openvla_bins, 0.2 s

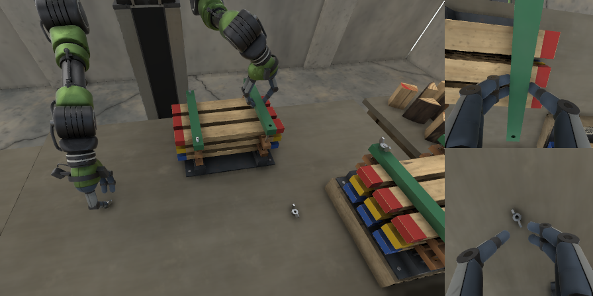R -337 138 630, -2 65 76, -9 -76 65, 29, tips 0 -24 145, 12 22 147, -12 23 147. L 120 -160 734, 0 66 75, 98 -15 13, 24, tips 0 21 145, 12 -20 146, -12 -20 146. Base. Camera 629, 3 -66 -75

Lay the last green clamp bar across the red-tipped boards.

128 128 128 128 128 128 60 128 128 128 128 128 128 128 128 128 128 129 129 129 128 128 18 128 128 128 128 128 128 128 128 128 128 128 128
